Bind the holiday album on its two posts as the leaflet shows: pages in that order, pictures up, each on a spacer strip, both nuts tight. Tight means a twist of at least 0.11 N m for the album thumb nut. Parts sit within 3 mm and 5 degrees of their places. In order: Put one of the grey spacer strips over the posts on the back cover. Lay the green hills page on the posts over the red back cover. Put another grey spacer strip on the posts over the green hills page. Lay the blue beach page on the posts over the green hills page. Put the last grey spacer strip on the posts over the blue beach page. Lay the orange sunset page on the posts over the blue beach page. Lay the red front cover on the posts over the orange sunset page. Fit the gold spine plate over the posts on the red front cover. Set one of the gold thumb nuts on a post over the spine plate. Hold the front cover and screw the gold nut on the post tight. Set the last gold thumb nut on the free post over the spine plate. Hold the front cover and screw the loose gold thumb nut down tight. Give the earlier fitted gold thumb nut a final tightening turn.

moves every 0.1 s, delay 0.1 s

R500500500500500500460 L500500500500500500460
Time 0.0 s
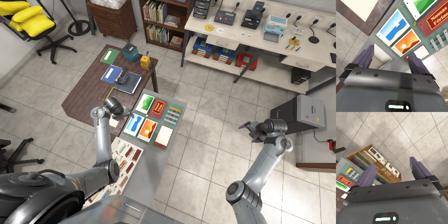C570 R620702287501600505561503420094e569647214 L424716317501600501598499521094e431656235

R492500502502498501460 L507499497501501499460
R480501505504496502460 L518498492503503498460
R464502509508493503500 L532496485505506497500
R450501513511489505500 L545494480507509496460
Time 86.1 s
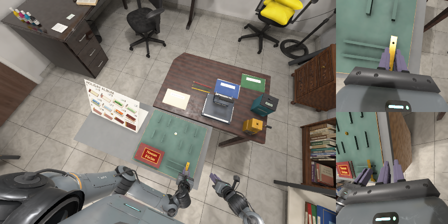C568 R573720231479586547589537473014e593618136 L534733238521581555593499464017e455648232

L466487512
L457493516
L452496518
L452496518
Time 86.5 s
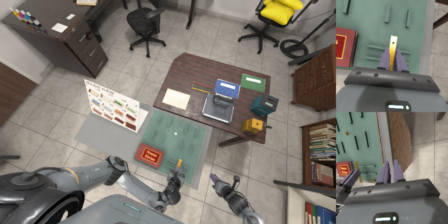C568 R573720232479586547589537473014e593618136 L518728244521581554593500464017e443649242

L453497518
L453498518
L453500518
L453502518
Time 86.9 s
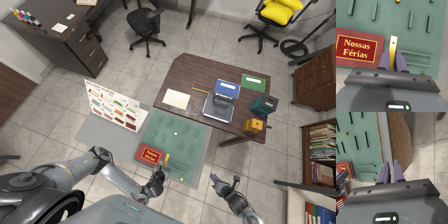C568 R573720232479586547589537473014e593618136 L497726251521581554593500464017e425647252

L454503517e462484518
L454504517e464482517
L454504517e464480515
L456504516
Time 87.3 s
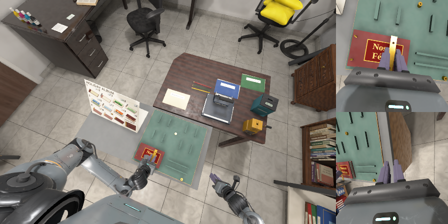C568 R573721232479586547589537473014e593618136 L476728259521581555593500464017e407640259

L466503512
L477502508
L488501505
L495501503
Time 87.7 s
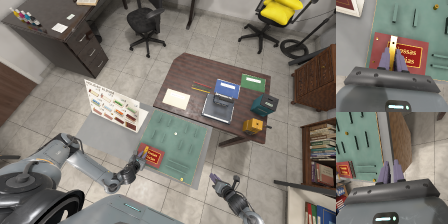C568 R573721232479586547589537473014e593618136 L462729263521581555593500464017e395633263

hold
L500500500
hold
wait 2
L496500502
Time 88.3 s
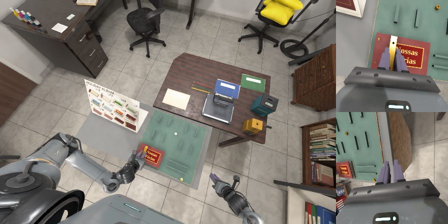C568 R573721232479586547589537473014e593618136 L461729264521581555593500464017e394632263

L491501505
L485501510
L482502512
L484502510
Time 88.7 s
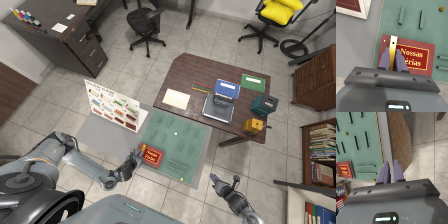C568 R573721232479586547589537473014e593618136 L456729267521581555593500464017e392630264

L488502507
L493502504
L497503502
L500504500
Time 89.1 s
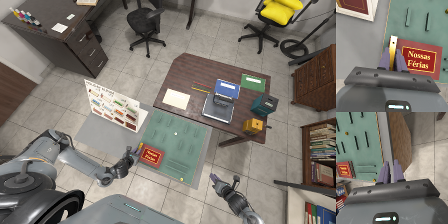C568 R573721232479586547589537473014e593618136 L452731270521581555593500464017e388627265

L501505499
L500504500
L500502500
L500501500
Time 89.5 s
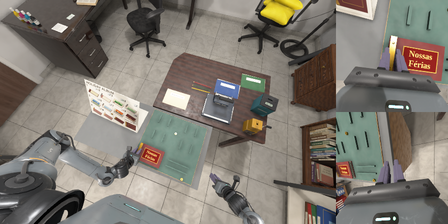C568 R573721232479586547589537473014e593618136 L452732270521581555593500464017e389627265

hold
hold
L500501500
hold
L500502500
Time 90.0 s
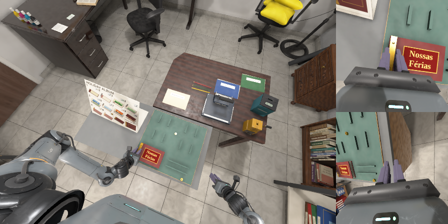C568 R573721232479586547589537473014e593618136 L452733270521581555593500464017e389628264

L500502500
L500502500
hold
hold
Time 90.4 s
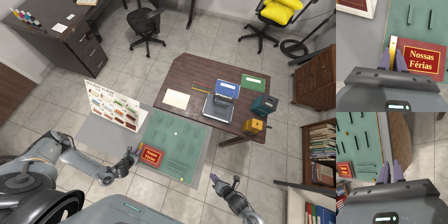C568 R573721232479586547589537473014e593618136 L452734270521581555593500464017e389628264

hold
hold
hold
hold
L500500500500500500513
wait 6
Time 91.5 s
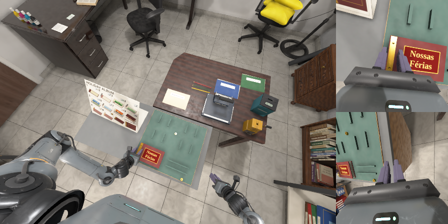C568 R573721232479586547589537473014e593618136 L452734270521581555593500464030e389628264

hold
L502495499500501500500
L506489496499503501496
L518488489498508503500e504498509
L532490481496514504500
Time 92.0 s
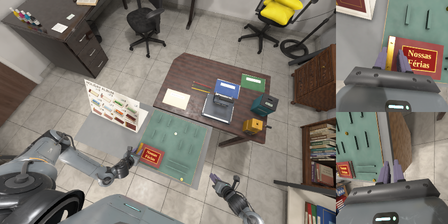C568 R573721232479586547589537473014e593618136 L453731269522582554593500462030e389627265

L542493475496519504500
L545495471496522505500
L546496470496523504500
L547496472496522502500
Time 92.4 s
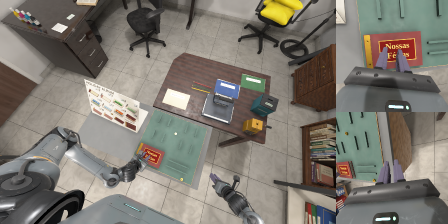C568 R573721232479586547589537473014e593618136 L470728258529586542579503439026e395629269

L547497471496522502500e526507510
L546498471497523501500
L546500471498523500500
L546503471498523499500
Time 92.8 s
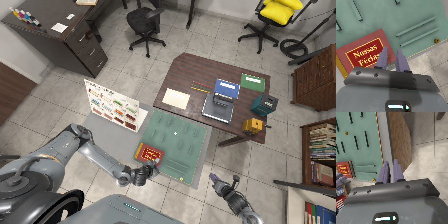C568 R573721232479586547589537473014e593618136 L491727246538589526553502415026e407633273

L546504470498523498500
L546504471499522497500
L546504471500522496500
L544504472500522495500
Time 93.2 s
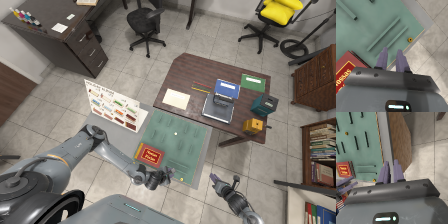C568 R573721232479586547589537473014e593618136 L512728233547588509520500402026e421637273

L535503478500517495500
L524502485500511497500
L512501492500506499500
L504500498500502499500
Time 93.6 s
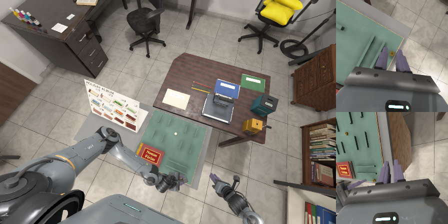C568 R573721232479586547589537473014e593618136 L528730223553585497494500400026e435639272

hold
R500500500
hold
L500504500
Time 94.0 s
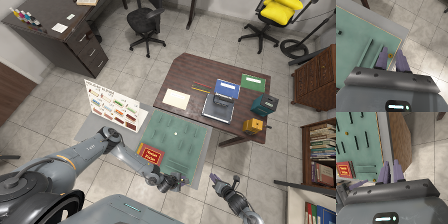C568 R573721232479586547589537473014e593618136 L529730222554584496492500400026e436639272

L499508500
L499513500
L500516500
L500515500
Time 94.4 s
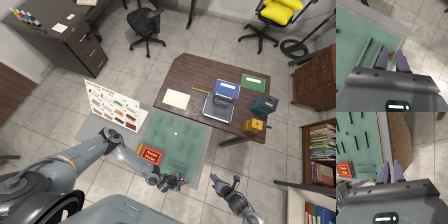C568 R573721232479586547589537473014e593618136 L529733222554584496492500400026e437640270

L500511500
L500508500
L500505500
hold
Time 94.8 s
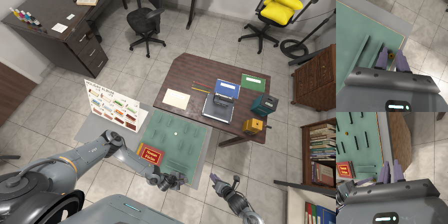C568 R573721232479586547589537473014e593618136 L529739222554584496492500400026e438641268

hold
L500500500500500500474
hold
hold
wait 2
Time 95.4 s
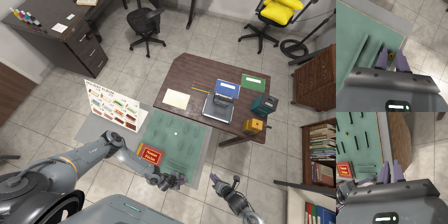C568 R573721232479586547589537473014e593618136 L529739222554584496492500400026e438641268

hold
hold
hold
L500493500
L499485501
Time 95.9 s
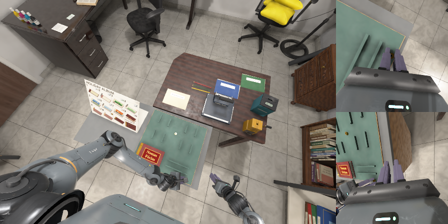C568 R573721232479586547589537473014e593618136 L529739222554584496492500400014e438641268

L495479504500498501500
L488477508499494502500
L475483516499488504500
L463491525499483505500
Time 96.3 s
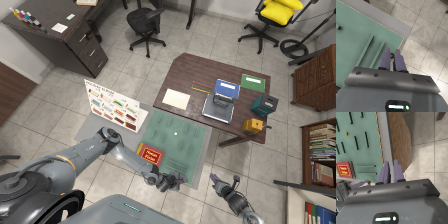C568 R573721232479586547589537473014e593618136 L526731224553585497497499400014e434639272

L457496529499480505500
L456497529499478504500
L456496529500478503500
L456496529501478503500
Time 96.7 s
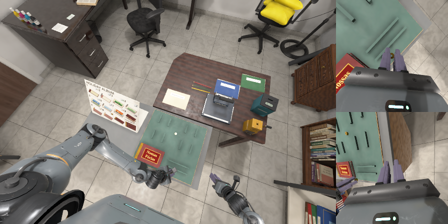C568 R573721232479586547589537473014e593618136 L508728236545589510526498404014e418636274

L456498529501478502500
L456500529501478501500
L456502529502478500500
L456503529503478500500
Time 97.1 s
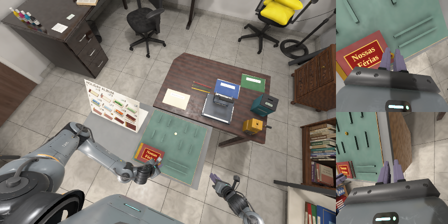C568 R573721232479586547589537473014e593618136 L488726249536590525557500418014e403631274

L457503529503479499500
L457503529503479498500
L457503529504479497500
L459503527504480497500
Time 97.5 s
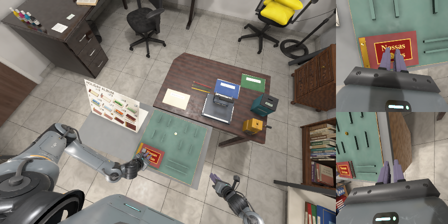C568 R573721232479586547589537473014e593618136 L468728262527588539581501441014e392626271

L468503521504485497500
L479502515503490498500
L489501507501494499500
L496500502
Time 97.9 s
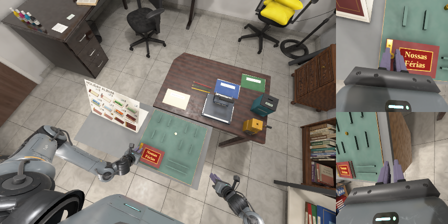C568 R573721232479586547589537473014e593618136 L454729271520585549593500462014e386623268

hold
L500500500501500500500
hold
L500500500500500500500
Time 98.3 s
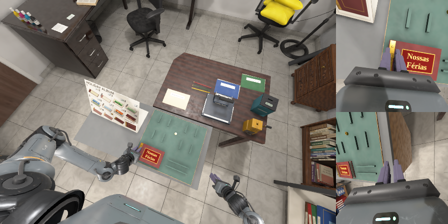C568 R573721232479586547589537473014e593618136 L453729272519584550593500464014e386623268

hold
hold
hold
L502500505
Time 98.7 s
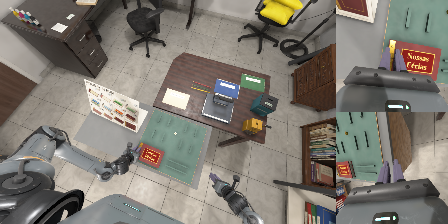C568 R573721232479586547589537473014e593618136 L453729272519584550593500464014e386623268

L504501510
L506502514
L507502515
L504503510
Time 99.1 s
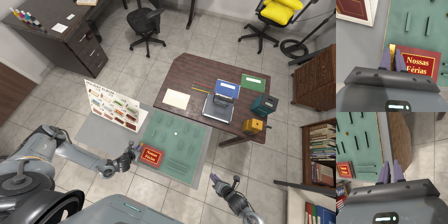C568 R573721232479586547589537473014e593618136 L454729276519584550593500464014e386623269

L502503505
L501504501
L500505500
L500505499
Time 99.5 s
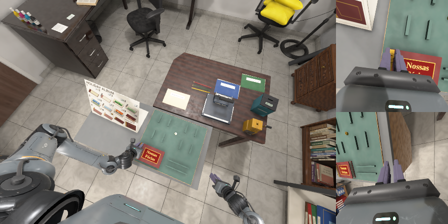C568 R573721232479586547589537473014e593618136 L455731278519584550593500464014e387623270

L500504499
hold
L500500500
hold
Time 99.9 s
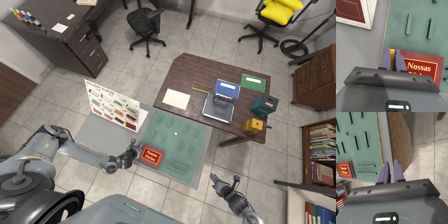C568 R573721232479586547589537473014e593618136 L455732278519584550593500464014e388624269

hold
L500500500500500500513
hold
hold
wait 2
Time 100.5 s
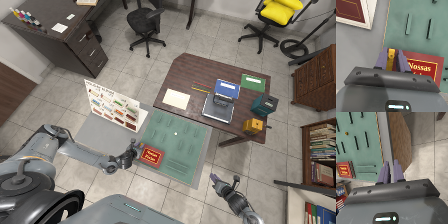C568 R573721232479586547589537473014e593618136 L455732278519584550593500464027e388624269

hold
R495500502 L500501500496500501500
R486500504 L500501500491500503500
R477500508500500501500 L500500501486500505500
R473501509 L499501499483500507500
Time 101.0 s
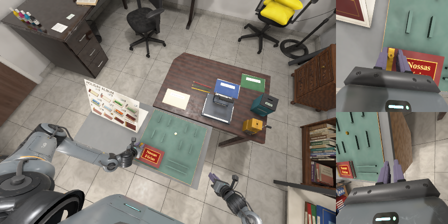C568 R570721232479586547589537473014e592619136 L455733278517588545593500464027e386622271

R473501509499500501500 L499502498482500507500
R470500509499500502500 L499502497481499507500
R465500511e479515503 L499502496480495507500
R460501512500501502500 L498501496480489507500
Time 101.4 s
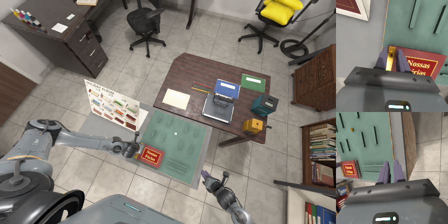C568 R558721236477586547588538472014e586624138 L455734277508598520594500465027e385618274

R456501513 L497501497486476504500
R456501514499500502500 L499501499493463501500
R455502513499500502500e472516510 L499501498497457501500
R455503514500501502500e469515510 L501500499499455500500
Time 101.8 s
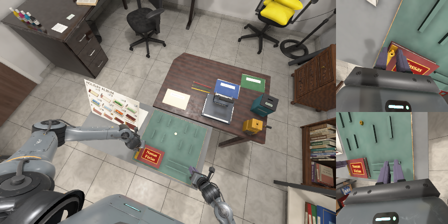C568 R539721242475585546587541471014e575632140 L454734276500600501600500500027e389622273

R455505514500501502500e470514513 L501500500500454500500
R455507514499501502500e472514515 L500500500500455500500
R455508514499500502500e472513516 L500500500500455500500
R456508514500500502500e472512517 L500500500500454500500
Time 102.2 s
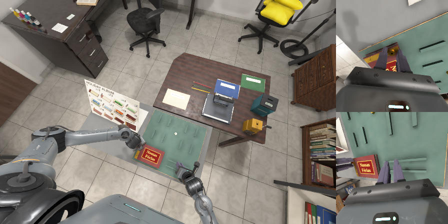C568 R518724248473585546585543470014e562639146 L455734276500600500577500564027e388625267

R456508513499501502500e473510518 L500500500500454500500
R456508513499501502500e473509520 L500500500500455500500
R457507514500500502500e473508520 L500500500500455500500
R461508512500500502500e476506519 L500501500500455500500
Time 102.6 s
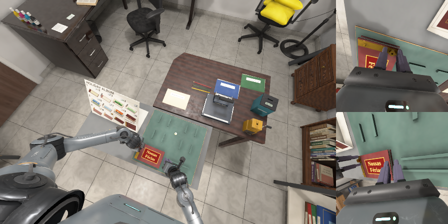C568 R498727254471584545583545469014e549644154 L454734276500600500517500599027e387629260

R473508508 L500501500500455500500
R485508504 L500500500500455500500
R495508502 L501500499500455500500
R499507500 L501500500500455500500e504508479
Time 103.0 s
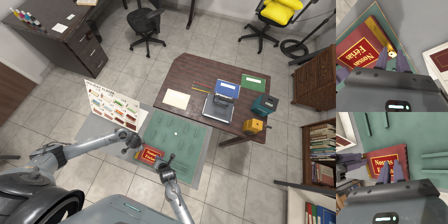C568 R485731258470584545583547469014e541646161 L454734276500600500449500586027e388632251

R500506499 L500500500500454500500
R500504500 L500500500500454500500
L500500499500455500500
L500500501500455500500
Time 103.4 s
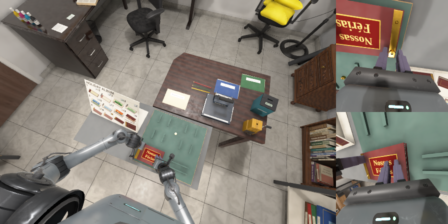C568 R485733258470584545583547469013e541646162 L455734276500600500405500532027e390637240

L500500501500455500500
L499500500500455501500
L499500500500455501500e515507471
L500500500501456500500
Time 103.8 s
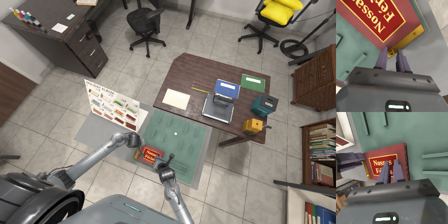C568 R485733258470584545583547469013e541646162 L454734276500600499407500463027e397641225

L500499500501455500500
L500500500500455500500
L500500500500456500500
L500500500500456501500e517501481
